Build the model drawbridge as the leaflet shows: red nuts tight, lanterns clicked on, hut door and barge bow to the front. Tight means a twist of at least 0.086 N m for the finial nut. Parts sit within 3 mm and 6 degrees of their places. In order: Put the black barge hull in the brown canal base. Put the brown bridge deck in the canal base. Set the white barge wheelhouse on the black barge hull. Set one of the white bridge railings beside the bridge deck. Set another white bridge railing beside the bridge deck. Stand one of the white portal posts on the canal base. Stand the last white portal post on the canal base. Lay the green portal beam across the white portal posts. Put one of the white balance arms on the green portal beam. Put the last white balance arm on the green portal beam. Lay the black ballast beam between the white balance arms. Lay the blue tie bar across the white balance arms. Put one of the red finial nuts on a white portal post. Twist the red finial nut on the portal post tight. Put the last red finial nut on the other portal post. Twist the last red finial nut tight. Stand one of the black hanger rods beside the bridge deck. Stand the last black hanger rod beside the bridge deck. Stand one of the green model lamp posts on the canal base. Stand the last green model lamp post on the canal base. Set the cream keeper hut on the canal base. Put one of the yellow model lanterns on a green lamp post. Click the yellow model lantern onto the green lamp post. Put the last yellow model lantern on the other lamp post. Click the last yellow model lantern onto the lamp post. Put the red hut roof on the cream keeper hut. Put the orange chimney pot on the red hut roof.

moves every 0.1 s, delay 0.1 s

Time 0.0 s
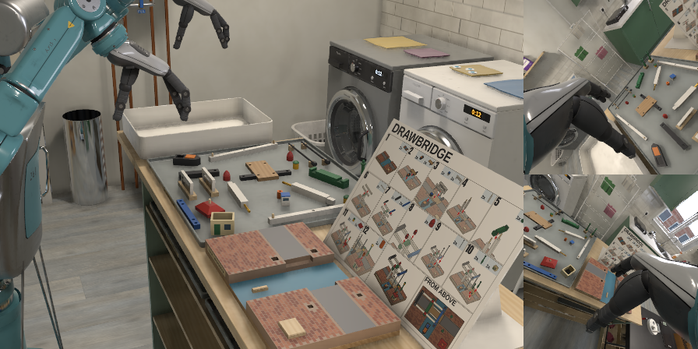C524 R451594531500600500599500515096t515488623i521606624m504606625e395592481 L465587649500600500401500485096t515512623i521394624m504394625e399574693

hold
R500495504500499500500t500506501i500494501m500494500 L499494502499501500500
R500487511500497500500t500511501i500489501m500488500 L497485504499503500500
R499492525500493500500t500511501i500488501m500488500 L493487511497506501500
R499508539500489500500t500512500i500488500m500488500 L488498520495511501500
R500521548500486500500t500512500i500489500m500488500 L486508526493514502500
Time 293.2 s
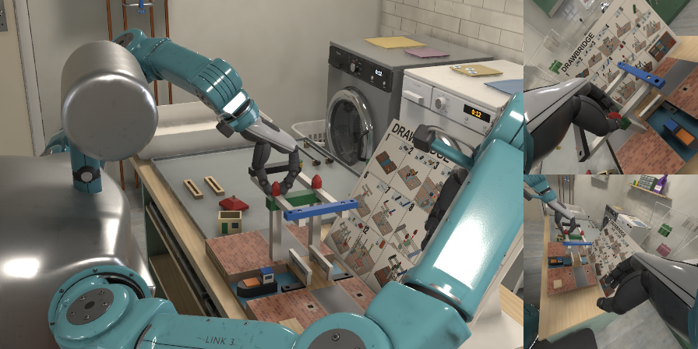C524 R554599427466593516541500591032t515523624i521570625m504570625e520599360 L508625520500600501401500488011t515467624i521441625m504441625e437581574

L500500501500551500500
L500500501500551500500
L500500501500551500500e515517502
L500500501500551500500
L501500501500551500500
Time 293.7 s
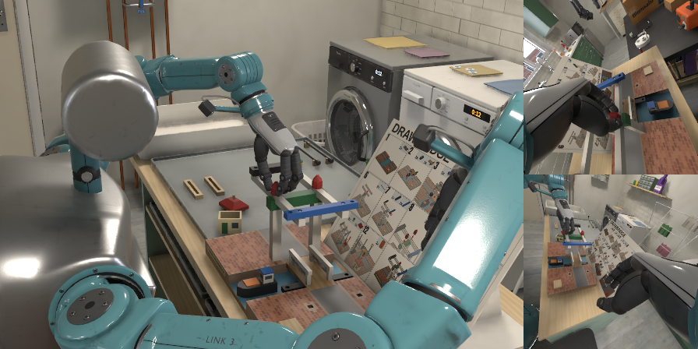C524 R554599427466593515541500591032t515523624i521570625m504570625e520599360 L508625521500600500432500573011t515467624i521441625m504441625e437594580

L501501501500551500500
L501501500501551500500e541504481
L500500500501552500500
L501500500501550500500
L501501500501547500500t500488496m500504498e536499472
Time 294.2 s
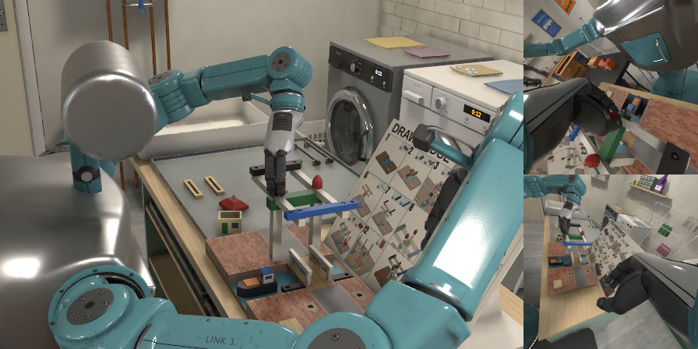C524 R554599427466593515541500591032t515523624i521570625m504570625e520599360 L508625521501600499521501598011t516467624i521441625m504441625e456599572

L500500500502533500500t500495499i500504499m500502500
L500499500502514500500t499500500i500501500m500499500
Lt499501500i500499500
Lt499502500i500499500m500498500
Lt499502500i500498500m500497500
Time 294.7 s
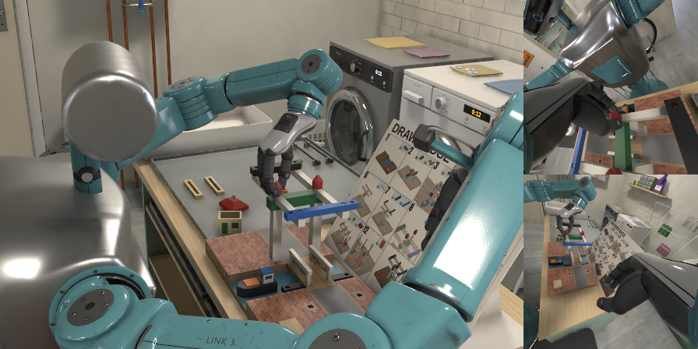C524 R554599427466593515541500591032t515523624i521570625m504570625e520599361 L509625521501600499564500577014t517469624i521439626m504440625e466599564

Lt499503500i500497500m500497500
hold
Lt500501500i500498500m500497500
Li500498500
hold
Lt499500500
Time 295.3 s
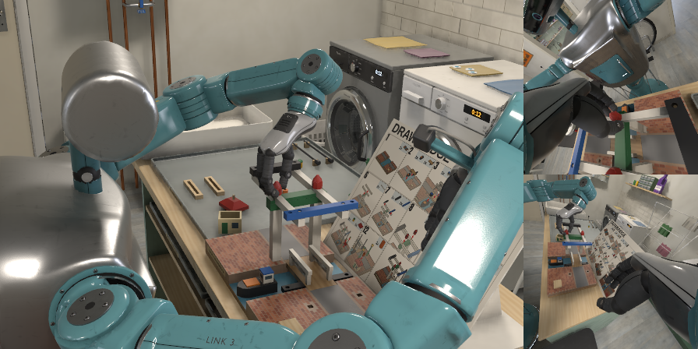C524 R554599427466593515541500591032t515523624i521570625m504570625e520599361 L509625521500600500563500577022t516472624i521435626m504435625e466599564

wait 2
L500500500500486500500
L500500500500471500500
L499500501500460500500e470497523
L499500501499455500500
L499500500499454500500
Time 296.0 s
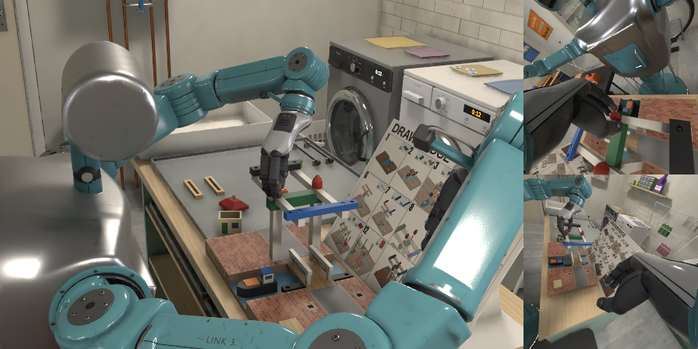C524 R554599427466593516541500591032t515523624i521570625m504570625e520599360 L509625521500600501531499595022t515472624i521434626m504435625e459599570

L500500500499459500500t500498500i500503500m500503500
L500499500499475499500t500496500i500506500m500505500e479495510
L500499500499491499500t500496500
Lt500496500i500506500m500505500
Lt500501500i500501499m500505500
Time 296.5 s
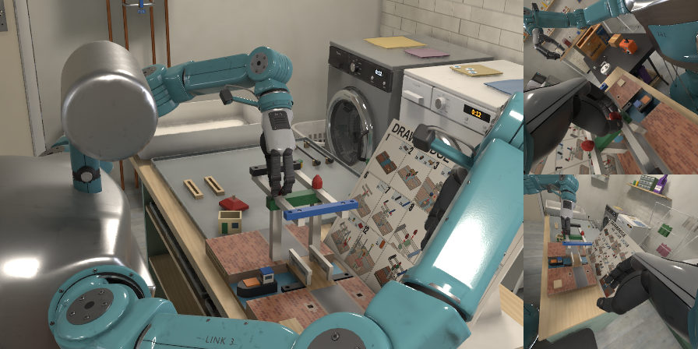C524 R554599427466593516541500591032t515523624i521570625m504570625e520599360 L508625521500600500475500597016t515469624i521439626m504439625e446597578

Lm500505500
L500501500t500496499i500504499m501500499
Lt501489498i499508499m501500499
Lt501486497i499509498m500501499
Lt501488497m500503499
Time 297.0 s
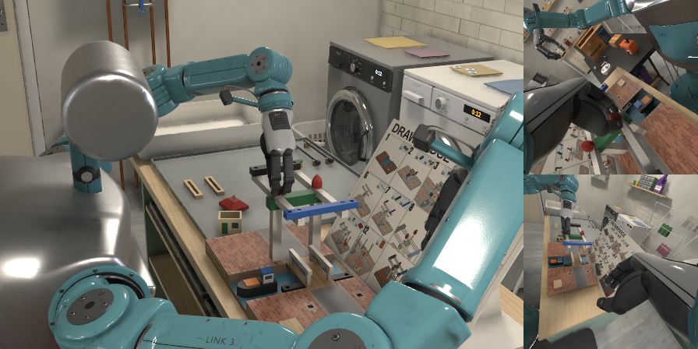C524 R554599427466593515541500591032t515523624i521570625m504570625e520599360 L508625521500600500475501597013t515469624i521441626m504441625e446597578

L500501500501502500500i500509497
L500501500501510500500
L500501500500519500500i499510497m500504499
L501501500500527501500t500488496m500504498
L500501501500532501500t500486495i499511496e525501486
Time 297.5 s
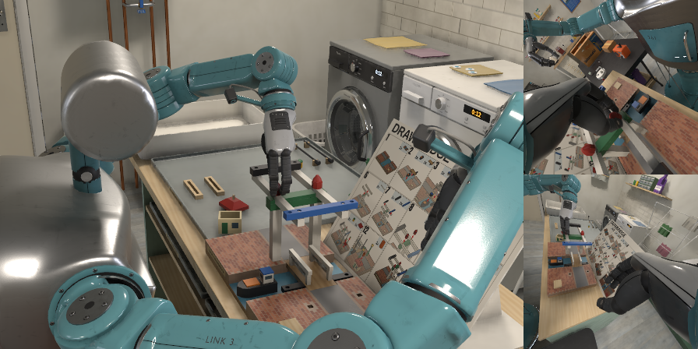C524 R554599427466593515541500591032t515523624i521570625m504570625e520599360 L508625521501600500489500599012t516468624i522441626m504442625e449598576

L500501500500534500500t500485495i499512495
L501501500501534500500t499485495
L501501500501534500500
L501501500500534500500e525500479
L501501500500535500500e521494478
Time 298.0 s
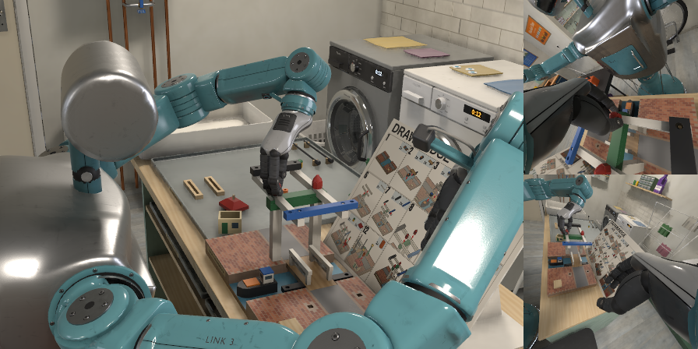C524 R554599427466593515541500591032t515523624i521570625m504570625e520599360 L509625521500600500549500587011t518467624i520440626m504442625e463599567

L501501500501535500500e514476476
Re501501500 L501501499501533500500t495486495i500514495e505457472
L501501500501529500500e500454470
L500501501501517500500e500471479
L501501501500506500500
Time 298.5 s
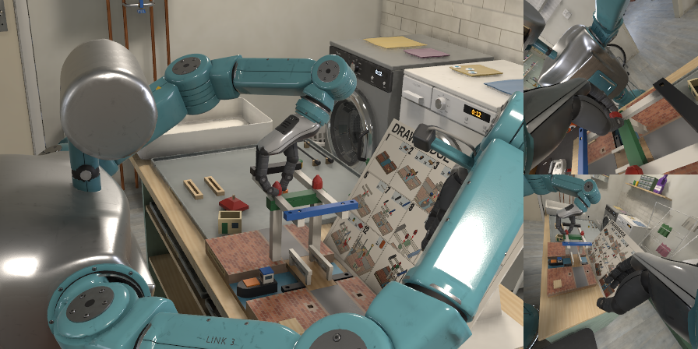C524 R554599426466593516541499591032t515523624i521570625m504570625e520599361 L509625521500600500590500543011t519467624i520440626m504443624e469585553

hold
L500500500t494487495
hold
hold
L500501500500499499500
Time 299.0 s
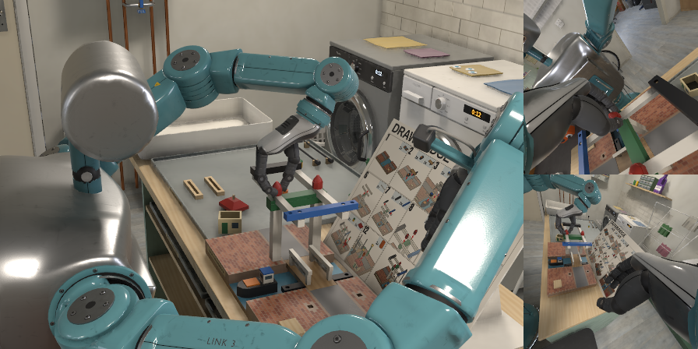C524 R554599427466593516541500591032t515523624i521570625m504570625e520600361 L509625521500600500592500538010t517466624i521440626m503443624e469582551

L500501500500498499500
L500500500500498500500t494487496m501502500
L500500500500498500500
L500501500500498500500
L500501500500498500500
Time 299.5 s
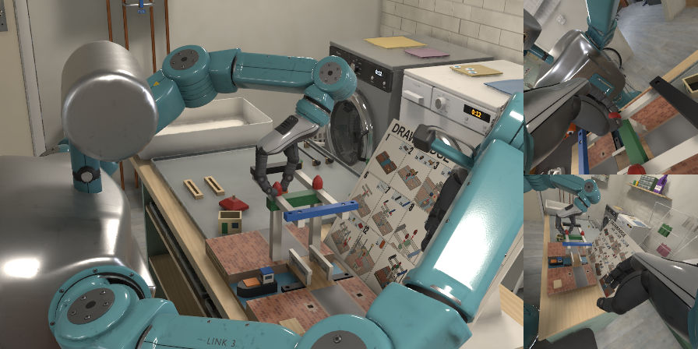C524 R554599427466593515541500591032t515523624i521570625m504570625e520600361 L509625521500600500591500542011t516467624i521441626m504442625e468582552

L501501500500498500500
L501501500500498500500
L500501500500498500500
L500501500500498500500
L501501500500498500500
